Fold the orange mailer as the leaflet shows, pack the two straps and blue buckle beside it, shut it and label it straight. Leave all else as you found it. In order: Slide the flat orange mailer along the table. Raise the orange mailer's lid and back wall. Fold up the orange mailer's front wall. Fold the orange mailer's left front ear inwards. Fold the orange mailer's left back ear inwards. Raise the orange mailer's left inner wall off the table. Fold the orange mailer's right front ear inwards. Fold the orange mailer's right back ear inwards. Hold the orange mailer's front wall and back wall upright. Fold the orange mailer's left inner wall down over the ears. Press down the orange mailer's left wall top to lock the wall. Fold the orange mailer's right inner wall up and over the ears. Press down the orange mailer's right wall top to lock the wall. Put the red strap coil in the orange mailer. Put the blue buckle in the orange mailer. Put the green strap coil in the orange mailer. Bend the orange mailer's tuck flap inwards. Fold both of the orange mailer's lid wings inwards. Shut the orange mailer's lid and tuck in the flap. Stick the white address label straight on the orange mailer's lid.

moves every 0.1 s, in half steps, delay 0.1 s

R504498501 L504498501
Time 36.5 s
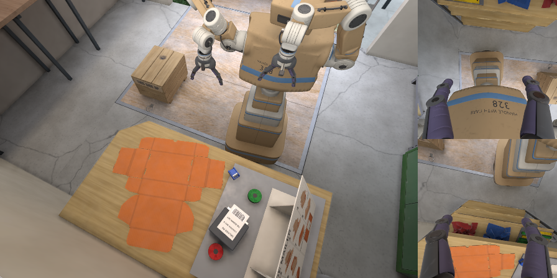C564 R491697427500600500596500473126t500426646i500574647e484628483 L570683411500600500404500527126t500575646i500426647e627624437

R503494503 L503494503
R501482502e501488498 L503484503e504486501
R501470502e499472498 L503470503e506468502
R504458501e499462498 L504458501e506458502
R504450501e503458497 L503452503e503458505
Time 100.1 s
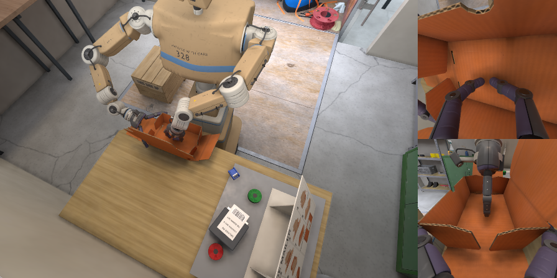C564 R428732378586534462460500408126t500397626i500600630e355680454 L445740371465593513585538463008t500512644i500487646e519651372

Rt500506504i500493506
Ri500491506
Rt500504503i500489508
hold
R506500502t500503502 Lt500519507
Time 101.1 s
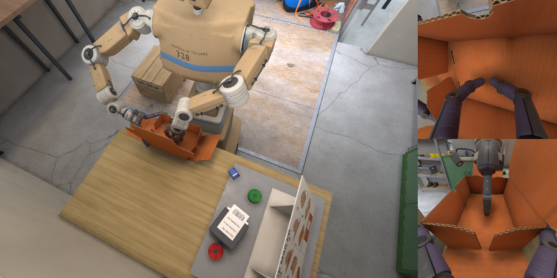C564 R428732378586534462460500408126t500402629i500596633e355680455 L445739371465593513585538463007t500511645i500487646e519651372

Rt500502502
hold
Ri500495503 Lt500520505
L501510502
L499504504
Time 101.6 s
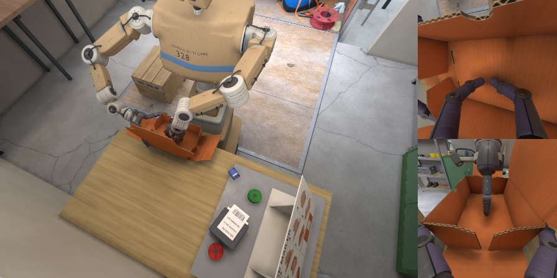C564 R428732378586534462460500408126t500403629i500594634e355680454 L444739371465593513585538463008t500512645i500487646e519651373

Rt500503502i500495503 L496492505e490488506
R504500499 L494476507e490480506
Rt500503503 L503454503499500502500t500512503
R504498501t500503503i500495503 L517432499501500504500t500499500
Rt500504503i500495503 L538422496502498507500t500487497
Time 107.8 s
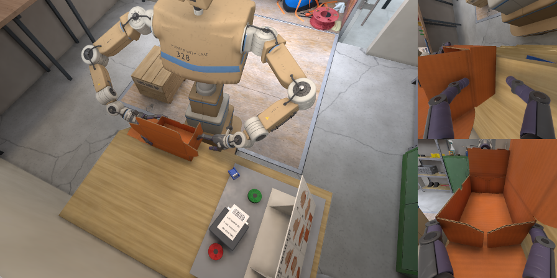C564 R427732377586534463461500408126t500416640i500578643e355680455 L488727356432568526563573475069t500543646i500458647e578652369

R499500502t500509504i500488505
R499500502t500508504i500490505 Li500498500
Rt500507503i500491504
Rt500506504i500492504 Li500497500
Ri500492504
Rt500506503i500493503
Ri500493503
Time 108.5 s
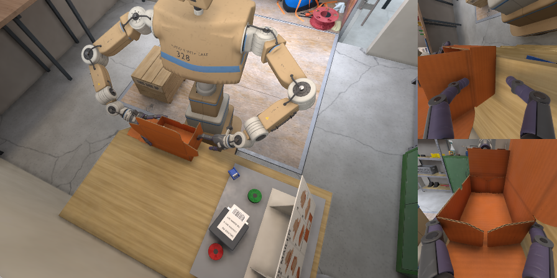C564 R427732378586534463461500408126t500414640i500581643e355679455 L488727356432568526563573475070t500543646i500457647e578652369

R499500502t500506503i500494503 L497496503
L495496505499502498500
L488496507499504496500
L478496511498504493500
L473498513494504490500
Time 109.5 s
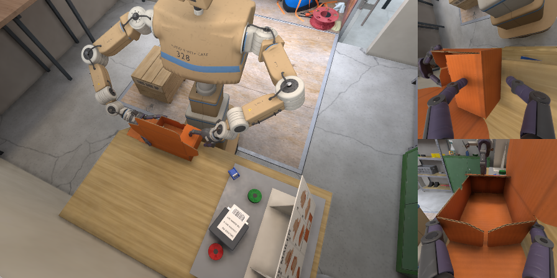C564 R427732378586534463461500408126t500415640i500582642e355679455 L478727363455587519580549466075t500543646i500452647e561644365

L477502523484500467500
L484502514490500476500i500502500
L493502509495500488500i500503500
L499500504497500495500i500504500
Li500505501
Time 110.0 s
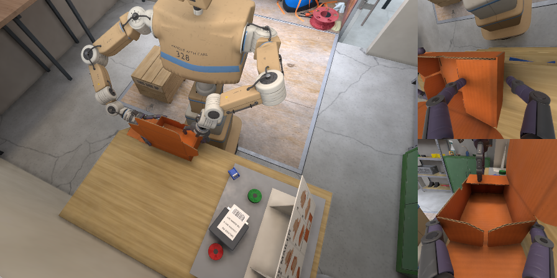C564 R427732378586534463461500408126t500415640i500583642e355679455 L475727365468594514586535463075t500543646i500452646e548639366

hold
L504500501t500496500i500506500
L504502501499500498500i500505500
L504504501t500496500i500504500
L504508501498500493500t500495500i500505500e476496504
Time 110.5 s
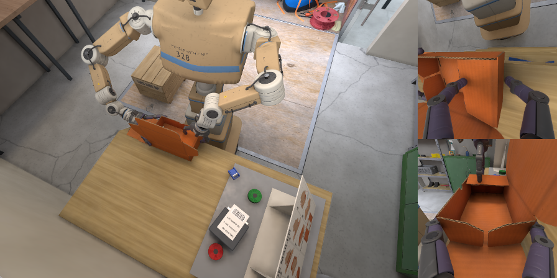C564 R427732378586534463461500408126t500415640i500583642e355679455 L475728365469594513587534463069t500540646i500454647e547639366

L502512501494500490500t500495500
L499512502495500488500t500495500i500499500
L501514502495500488500t500495500i500499500
L501514502493500488500t500495500
L501514504493500488500t500495500
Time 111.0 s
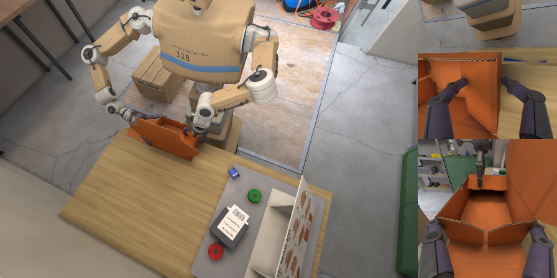C564 R427732378586534463461500408126t500415640i500583642e355679455 L475731365479597509589523462062t500532646i500454646e539638367

L501514502495500488500t500494499
L501512502495500488500t500497499
L503510503495500488500t500494499i500510500
L503508503494500490500t500496499i500511500
L504508501495500488500t500495499i500511500
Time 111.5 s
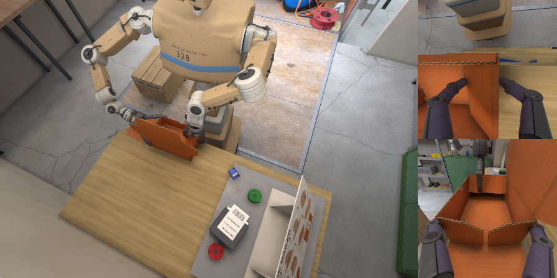C564 R427732378586534463461500408126t500415640i500583642e355679455 L475735365491599504591510461052t500527645i500458647e531638369

L504506501495500488500t500494499i500509499
L506504502496500491500t500493499i500509499
L506504500496500493500t500492499i500509499
L506502502499500498500t500492499i500511499
L506500502501500504500t500492498i500513498
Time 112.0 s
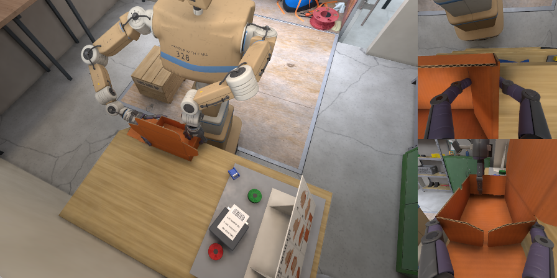C564 R427732378586534463461500408126t500415640i500583642e355679455 L476736364497600501592503461041t500522645i500464646e525638371

L506498500504500509500t500490498i500514498
L506496500506502514500t500489497i500514497
L504496499508502517500t500488497i500513497
L504496501506500514500t500487496i500513497
L501494502505500512500t500486496i500512498
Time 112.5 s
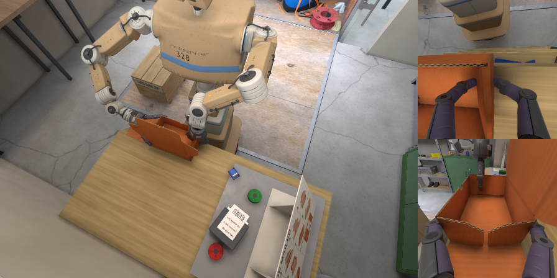C564 R427732378586534463461500408126t500415640i500583642e355679455 L478736364487599506591515461024t500516644i500476644e534639368

L501494502504500509500t500485495i500512497
Lt500484495i500512497
Lt500483494i500513496
Lt500483494i500513496
Lt500482493i500513496
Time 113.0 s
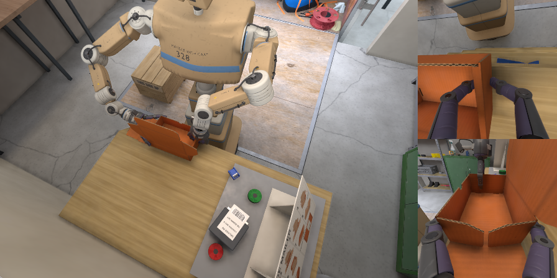C564 R426732378586534463461500408126t500415640i500583642e355679455 L478736363483598507590518461005t500509644i500487643e538640367

Lt500483492i500511496
Rt500503502i500496502 Lt500483492i500510496
Rt500501500i500499500 L495496505498500499500i500512495
R501498502t500498499i500502499 L493498504497500495500t500483491i500513494
R492496508t500496497i500503498 L493498504496500491500i500512495
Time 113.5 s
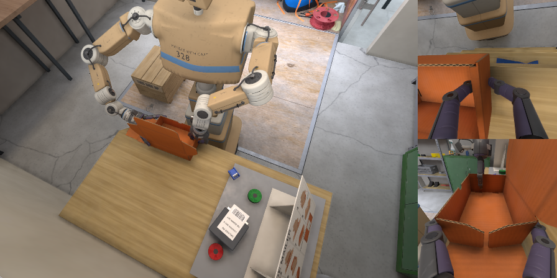C564 R426732378586534463461500408126t500414639i500586640e355679455 L478736364486599506591516461004t500507644i500486643e535640367

R479492515t500491493i500509493 L497500503495500488500t500485492i500512495
R464488519t500488489i500512490 L499502504493500488500t500483492i500516494
R459486520t500492493i500509493 L501502502494500490500
R467488516t500499498i500504497 L501502502496500491500i500516494
R480492511t500502502i500500499 Lt500485492
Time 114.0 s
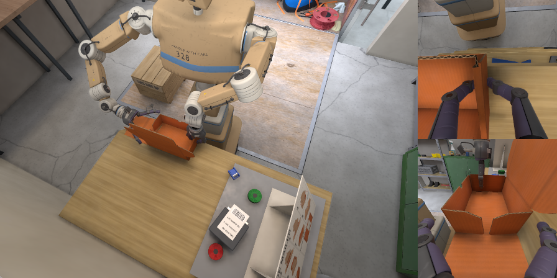C564 R417730382586534463460500408126t500402630i500596633e352676460 L477736364496600502592505461003t500505644i500485644e527639370

R492494506t500503502i500499500 L501502502499500498500i500516494
hold
hold
Ri500502499
R501492502497498503500t500510508i500489508
R500478508494496507500t500511509i500487509
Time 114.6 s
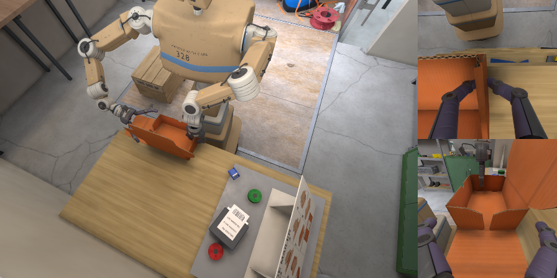C564 R415729383586534463461500408126t500405632i500594634e351675461 L477736364497600501592503461003t500505644i500485643e526639371

R498458516486494513500t500511508i500489507
R493436525478488521500t500511508i500487508 Li500515495
R495426524472484525500t500511506i500488505
R507434512468482526500t500510504i500489504
R522450496463480527500t500510502i500489502
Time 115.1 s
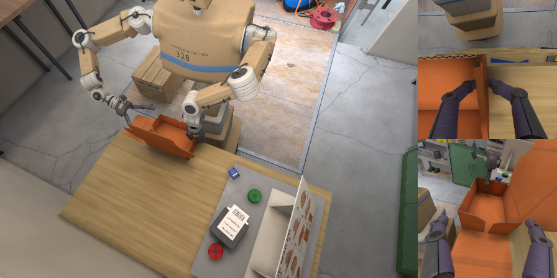C564 R414716387583542464472476407126t500423645i500575646e348665468 L477736364497600501592503461003t500505644i500485643e526639371

R535470479461480527500i500486501e502486469
R544484469461480527500i500487500e507492454
R548490463460480526500t500505500i500488500 Le495496503
R548492461460480526500t500509500i500489500
R548490461461480527500t500510500i500488500
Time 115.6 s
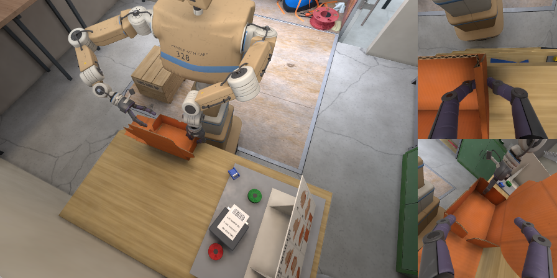C564 R424710380579549462500439421106t500434646i500557647e350663457 L477736364497600501592503461004t500505644i500485644e526638371

R550492462461480527500t500509500i500488500
R552494461461480527500t500508500i500488500
R557496458464482523500t500508500i500488500
R569500453465482521500t500508500i500488500
R574506450467484520500t500509500i500488500
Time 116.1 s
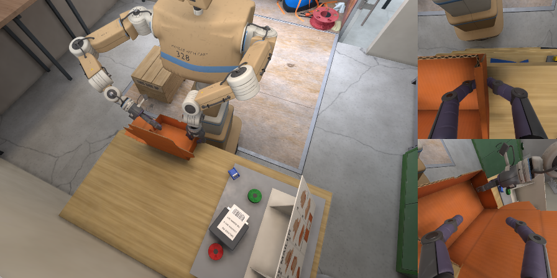C564 R438710368574553459530419450074t500448647i500539647e357664441 L477736364497600501592503461004t500505644i500485644e526638371

R578508451470486519500t500509500i500488500e551506429
R572508458477490514500t500509500i500488500e548504441
R563508466485494508500t500509500i500488500e545506450
R555508474493498504500t500511500i500488500
R547506482t500512500i500489500
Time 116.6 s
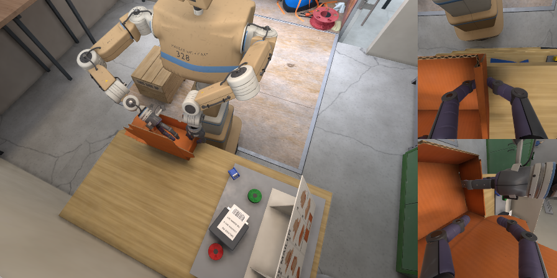C564 R457712356572553456545415472044t500462647i500522647e369666426 L477736364497600501592503461004t500505644i500485644e526638371

R544508485t500513500i500494500
R542506485t500513500i500496500
R542506485t500513500
R539506486t500503498i500494498
R534506489t500511495i500481492
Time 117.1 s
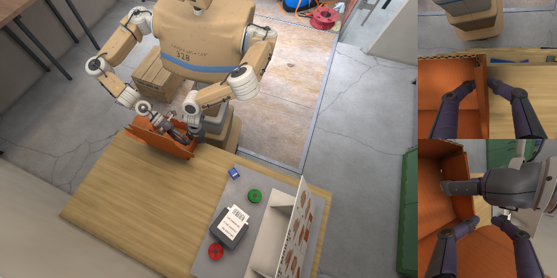C564 R469715351572553455545415472016t500481647i500514647e379668419 L477736364497600501592503461004t500505644i500485644e526638371

R525504492t500504499i500495499
R513500497498500501500t500514496i500486493
R504498499t500519492i500480487
R502496501500500500500t500499502i500510503
R501496502t500496503
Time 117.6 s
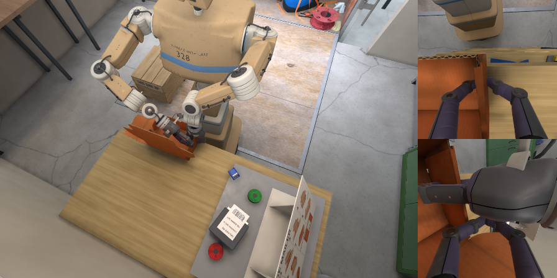C564 R473716349572553455545415472000t500491643i500502642e382669417 L477736364497600501592504461004t500505644i500485644e526638371

hold
R501500502 L504502501t500487494i500510498
R501506504500498500500i500502501 L504504501t500489495i500507499
R503512505 Lt500491496i500506499
R501514504500498500500 Lt500492496
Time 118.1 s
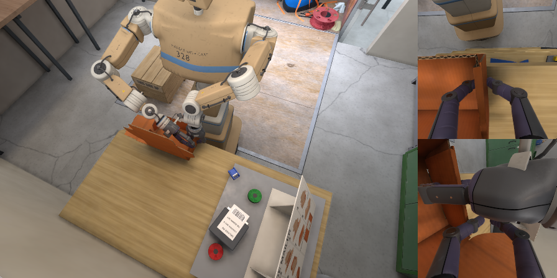C564 R473717349572553456545415472009t500487646i500513646e382670418 L477737364497600501592504461004t500504644i500483645e526638371

R501516504 L501504502t500493497i500506499
R499516504 L501504502t500494497
R497516503 L501504502i500505499
R497520503t500496501 Lt500495498
R499522504t500492503 L501504502
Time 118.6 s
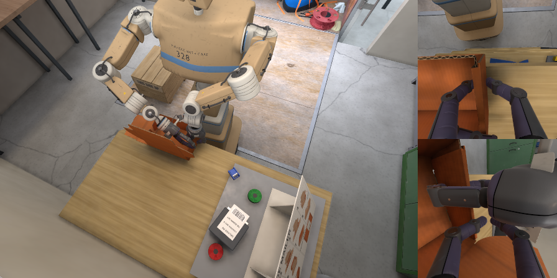C564 R473721350573553456545415473003t500494643i500513647e382672418 L478737364497600501592503461005t500503644i500482645e526638371

R499520502t500488504
R499520502t500484506 L501504502
Rt500481507
Rt500478508
Rt500476508
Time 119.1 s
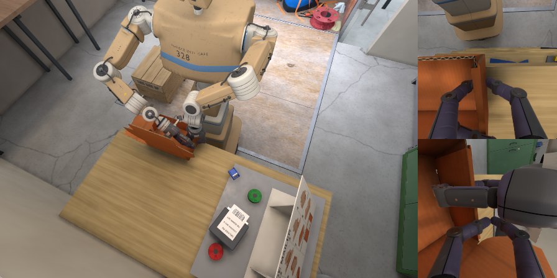C564 R472722350573553456545415473000t500498641i500513647e382673418 L478737364497600501592503461005t500503644i500482645e526638371

Rt500474509
Rt500472509
Rt500470509
R501516502t500468508
R502512501t500467507 Lt500497498
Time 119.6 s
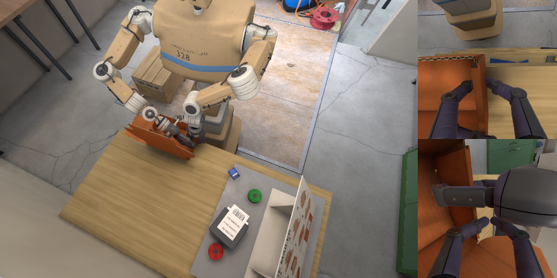C564 R473721350573553456545415473002t500495643i500513647e382672418 L478737364497600501592503461005t500503644i500482645e526638371

R501502502t500467506
R499488504t500469505e497486497
R487478511t500473504 Lt500497499
R462474525t500480503 Li500507498
R435476538t500487502
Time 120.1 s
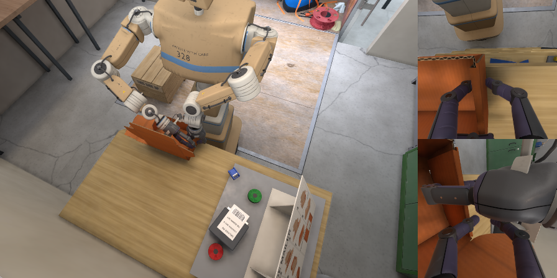C564 R472716350573553456546415473024t500472649i500513647e378668419 L478737364497600502592504461005t500503643i500481645e526638371

R413482551t500495501 Li500508498
R402486560t500518497
R399492565499502498500t500523496e422488586
R398496569499504498500t500520496
R403500573497506497500 L501502502
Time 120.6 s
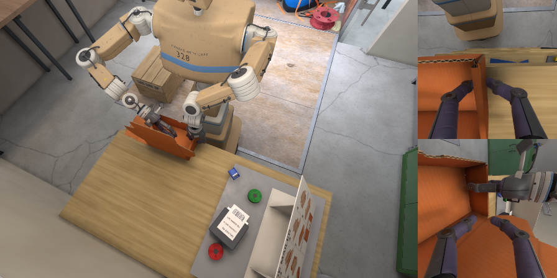C564 R446713365572552454544415473016t500480648i500513647e357665441 L477737364497600501592503461005t500504644i500482645e526638371

R404504575497506495500
R406506576497508495500
R406510576497508495500
R406512576496508493500
R408514576496510493500
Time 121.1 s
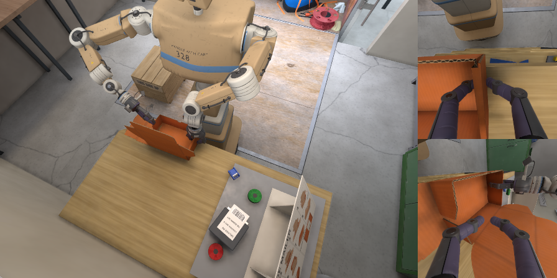C564 R419715385570548447539412472010t500486646i500513647e347663474 L477737364497600501592503461005t500504644i500482645e526638371

R412516577494512492500
R415518574494512492500
R418520571494510492500
R431516562493508494500
R452512545495506496500
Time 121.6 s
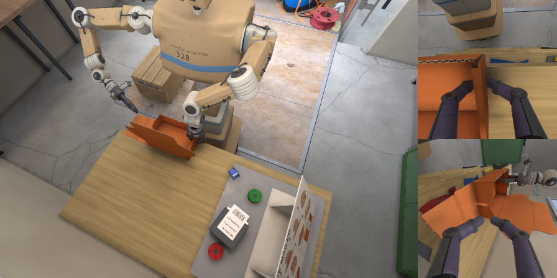C564 R394720405567540438529408473010t500486646i500513647e348655496 L477737364497600501592503461005t500504644i500482645e526638371

R475506524499504498500
R489502511
hold
hold
hold
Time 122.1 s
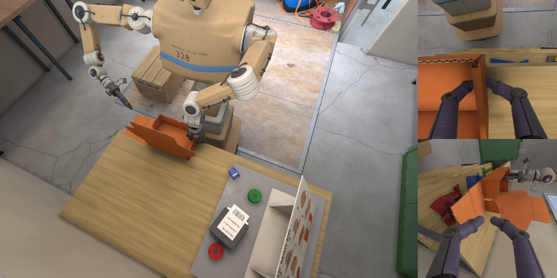C564 R389722409567538436527407474010t500486646i500513647e348654498 L477737364497600501592503461005t500504644i500482645e526638371

hold
hold
R504496499
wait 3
R497510503498500499500t500490500i500511500 L497502503499500498500t500498500i500504499
R490528507498502499500t500478500i500522500 L493502504497500495500t500499500i500501500
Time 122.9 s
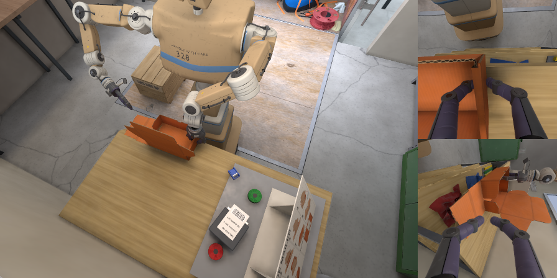C564 R389722409567537435527407474010t500486646i500513647e348655497 L477737364497600501592503461005t500504644i500482645e525638371

R478550511497504497500t500472500i500529500 L483502501496500493500t500502500i500498500
R470570512495504495500i500522500 L477502502496500491500t500503499i500495500
R467580514495504495500 L474502503495500488500t500514500i500489501
R471584515495504496500e503566451 L476500504495498488500t500528500i500478501
R483578510496504499500 L484502504496498493500t500533499i500484501e463520521
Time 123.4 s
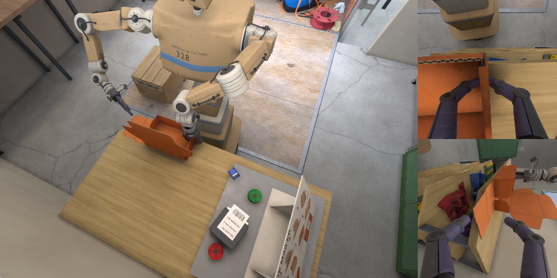C564 R381740412566532432522405477068t500457646i500542647e348667488 L472738364506600498592493461022t500514645i500476646e513640377

R497568503498504499500 L495506503497500495500t500521500i500492500e478520511
R506564500 L501508502t500505501e486518506
R509556498 L502506501498500499500
R507540498 L504506501t500496501
R505524497 L504506501i500500501
